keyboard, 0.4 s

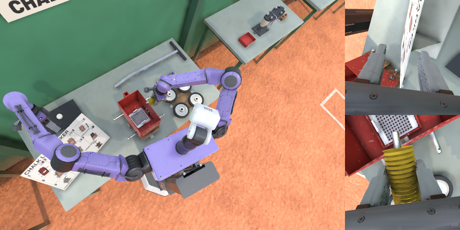R 49 1055 459, -21 97 -8, -36 0 93, 42. L -468 984 243, 41 86 -29, -71 50 49, 50. Base. Camera 1321, 14 93 32, 99 -15 0

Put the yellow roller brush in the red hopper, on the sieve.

R> a72 f14 s42 q12 x10
